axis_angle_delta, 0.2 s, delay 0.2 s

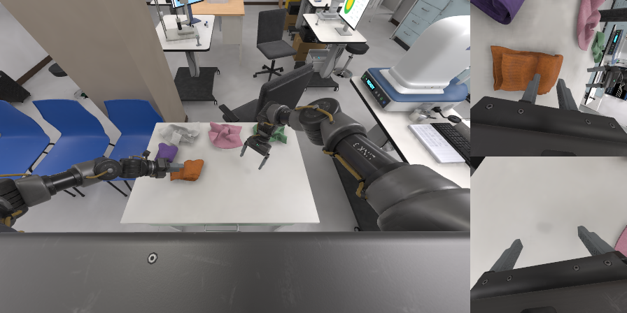R 535 -84 855, -38 33 -86, 64 77 1, 108. L 485 276 870, 36 -65 -67, 10 -69 72, 33. Base. Camera 119 0 1553, 53 0 -85, 0 -100 0

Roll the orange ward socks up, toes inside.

right position: 0.0 0.0 0.0
left position: -0.3 0.6 0.4; rotation: -0.93 0.19 -0.31 0.1
base: 0.0 0.0 0.0
